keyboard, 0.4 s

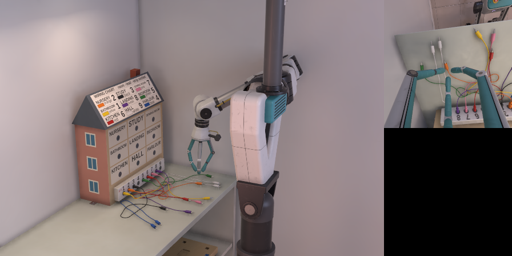R 25 939 2154, -6 100 3, -90 -4 -43, 19, tips 0 -16 200, 14 8 199, -13 8 199. Base. Camera 1011, 0 33 94, 100 1 0

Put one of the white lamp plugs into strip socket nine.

> d27 f6 w7 k3 e34 l14 x1
